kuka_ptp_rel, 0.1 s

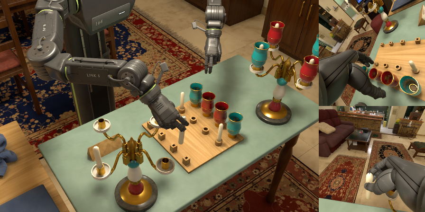R joints 81 42 -74 72 68 -51 66, 716 -219 376, 20 53 -83, 93 -38 -2, 10, tips 13 28 104, 20 49 106, 5 51 105, -8 36 47, -19 35 43. L joints 75 66 -89 114 79 -44 0, 483 196 253, 0 0 -100, -65 76 0, 68, tips 13 1 105, 20 -79 106, 5 -79 105, -8 -33 56, -18 -33 50. Torso joints 818. Base. Camera 1187 -771 1090, -53 52 -67, 70 71 -1

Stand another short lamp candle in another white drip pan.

R: PTP_REL {A1 1.41, A2 0.01, A3 0.03, A4 -3.66, A5 2.82, A6 -0.45, A7 -3.87}
R: GRIP(0.0)
L: PTP_REL {A1 0.05, A2 0.02, A3 0.02, A4 0.03, A5 0.05, A6 -0.05, A7 -0.01}
L: GRIP(68.6)
